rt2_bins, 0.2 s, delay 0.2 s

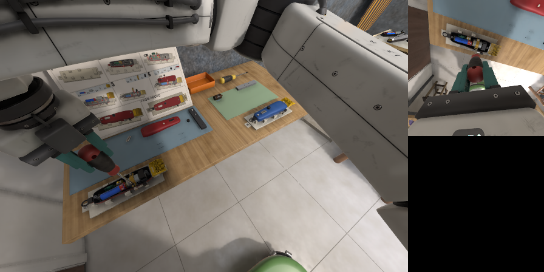R 717 293 1057, -3 -1 -100, 48 -88 0, 31. Base. Head -28 54. Camera 506 161 1303, 51 -27 -81, -47 -88 0

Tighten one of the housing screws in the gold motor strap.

0 128 127 128 128 128 45 185 128 128 128 128 128
